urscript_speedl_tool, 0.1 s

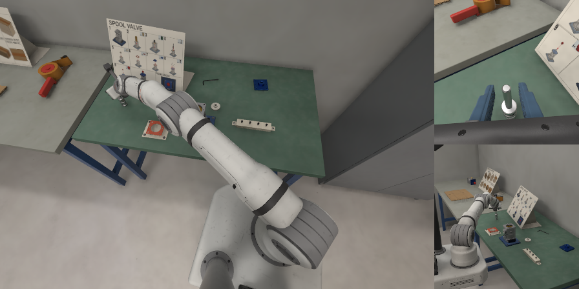R -495 656 654, -65 59 47, 59 0 81, 35. Camera 767, 0 88 47, 100 0 0

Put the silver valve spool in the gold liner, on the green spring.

speedl(in_tool([0.000, 0.000, 0.000, 0.00, 0.00, 0.00]), a=5)
rq_move(255)
